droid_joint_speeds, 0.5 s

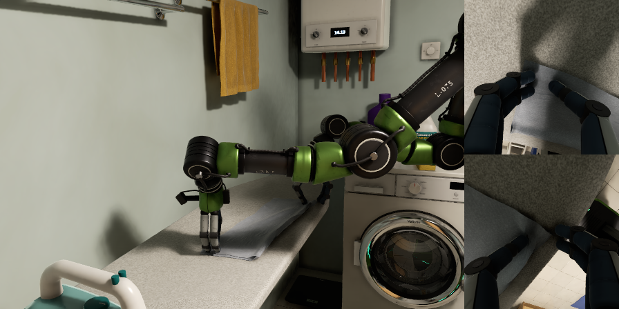R joints -22 8 103 9 -72 167, 531 -18 896, -1 0 -100, -81 -59 1, 38, tips 0 -28 145, 12 27 147, -12 27 147. L joints 21 39 56 39 -97 88, 669 380 898, -1 2 -100, 26 -96 -3, 18, tips 0 18 145, 12 -17 146, -12 -17 147. Torso joints 658. Camera 218 1182 1318, 43 -88 -22, -90 -43 -4

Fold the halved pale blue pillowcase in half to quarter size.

[-0.01, 0.03, -0.04, 0.00, 0.01, 0.00, 0.83, 0.000, 0.016, 0.000, 0.000, -0.021, 0.000, 0.000, -0.021, 0.000, 0.00, 0.00, 0.00, 0.00, 0.00, 0.00, 0.85, 0.000, 0.000, 0.000, 0.000, 0.000, 0.000, 0.000, 0.000, 0.000, 0.000]
